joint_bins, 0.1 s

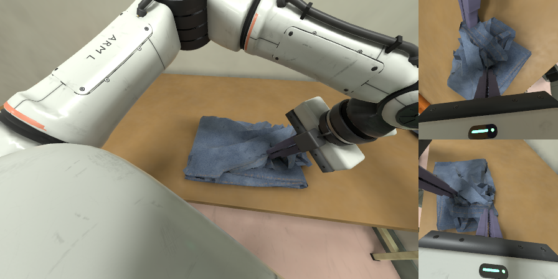R joints 86 27 -78 66 121 -74 -61, 560 -15 880, -8 70 -71, 99 11 0, 4. L joints 114 1 -104 92 102 -98 58, 428 32 871, 19 38 -91, -41 -81 -42, 3. Torso joints 217. Base. Head 35 48. Camera 135 45 1184, 55 38 -74, 57 -82 0

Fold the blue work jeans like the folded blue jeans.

128 128 128 128 128 128 128 79 128 128 128 128 128 128 128 0 128 128 128 128 128 128
